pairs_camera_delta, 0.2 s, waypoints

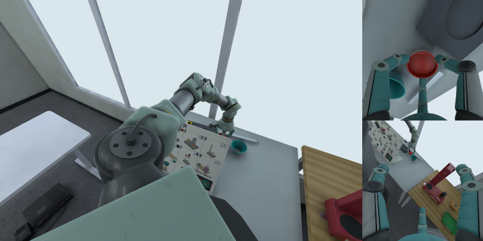R 433 312 33, -2 -33 94, 100 4 3, 142, tips 0 -82 147, 71 41 147, -71 41 147. L 254 100 873, 0 71 70, -66 -53 54, 62, tips 0 38 146, 34 -20 146, -35 -20 146. Base. Head 63 44. Camera 686, 0 -72 -70

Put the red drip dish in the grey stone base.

R: position x=+0 y=+0 z=+0 rotation rx=+0.0 ry=+0.1 rz=-0.1 | L: position x=-52 y=-34 z=+7 rotation rx=-0.1 ry=-0.1 rz=+0.0 grip=-15 thumb thumb_x=+0 thumb_y=-13 thumb_z=-4 index index_x=-18 index_y=+10 index_z=-6 middle middle_x=+17 middle_y=+10 middle_z=-5 | base forward=+0 left=+0 turn_left=+0.0
